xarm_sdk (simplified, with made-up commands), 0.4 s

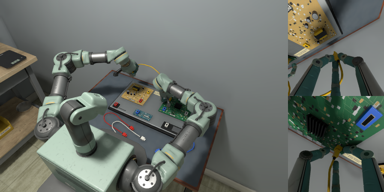R 647 -68 908, 52 -7 -85, 2 100 -7, 42, tips 0 -27 147, 27 15 145, -26 14 146. L 640 186 1009, 56 1 -83, 0 100 1, 5, tips 0 14 148, 5 -6 147, -7 -6 147. Base. Camera -172 -312 1744, 63 33 -71, 47 -88 1
right.set_servo_cartesian([647.5, -68.5, 908.2, -175.5, 31.4, -179.0])
right.set_gripper_position(250)
right.move_thumb(0.0, -26.7, 146.5)
right.move_index(26.6, 14.9, 145.3)
right.move_middle(-25.9, 14.3, 146.1)
left.set_servo_cartesian([639.7, 186.1, 1008.6, 179.4, 33.9, 179.8])
left.set_gripper_position(27)
left.move_thumb(0.0, 13.8, 148.4)
left.move_index(4.6, -6.4, 147.2)
left.move_middle(-7.0, -6.0, 146.6)
base.move(0.0, 0.0, 0.0)

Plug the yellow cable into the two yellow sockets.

right.set_servo_cartesian([646.7, -68.0, 921.0, -177.9, 25.7, -180.1])
right.set_gripper_position(221)
right.move_thumb(0.0, -26.0, 146.7)
right.move_index(24.0, 12.4, 148.0)
right.move_middle(-22.3, 13.0, 146.5)
left.set_servo_cartesian([639.6, 185.9, 1008.4, 179.4, 33.9, 179.8])
left.set_gripper_position(166)
left.move_thumb(0.0, -24.2, 119.5)
left.move_index(-8.5, 20.0, 130.3)
left.move_middle(5.3, 19.1, 130.9)
base.move(0.0, 0.1, 0.0)
